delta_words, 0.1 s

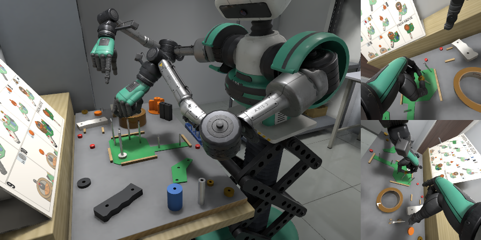R -257 228 851, 0 100 0, 0 0 -100, 72, tips 15 -12 123, 16 106 124, 6 44 75, -10 40 66, -21 39 60. L -179 334 714, -10 99 13, 81 0 59, 7, tips 18 -29 106, 19 -57 108, 6 -45 63, -10 -43 57, -22 -42 51. Base. Camera 440, 0 43 90, 100 1 0

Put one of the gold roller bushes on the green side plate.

R right 0t500500500i500500500m500500500r500501501l500500500 L left 2 down 6 near 4 tipnear 3 tipleft 1 close 2t500500499i501503499m500501503r500501502l501501502 B500500500
